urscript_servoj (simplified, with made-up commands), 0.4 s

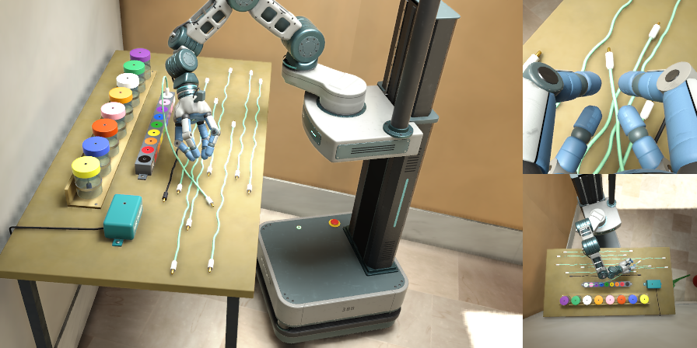R joints 49 -54 44 99 -55 26 65, 529 157 103, -9 73 -67, 84 -31 -45, 30, tips 0 -24 158, 25 0 158, 0 25 158, -25 0 158. Torso joints 582. Base. Camera 729 1456 1049, -22 -76 -61, -97 23 6
servoj([0.8603, -0.9390, 0.7603, 1.7282, -0.9612, 0.4484, 1.1415])
rq_move(207)
set_thumb([0.000, -0.024, 0.158])
set_index([0.025, 0.000, 0.158])
set_middle([0.000, 0.025, 0.158])
set_ring([-0.025, 0.000, 0.158])
set_torso([0.582])
set_base([0.000, 0.000, 0.0000])

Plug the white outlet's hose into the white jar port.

servoj([0.7398, -0.8527, 0.9258, 1.6402, -1.0352, 0.3941, 1.2299])
set_index([0.024, 0.000, 0.158])
set_middle([0.000, 0.024, 0.158])
set_base([0.000, 0.000, -0.0003])
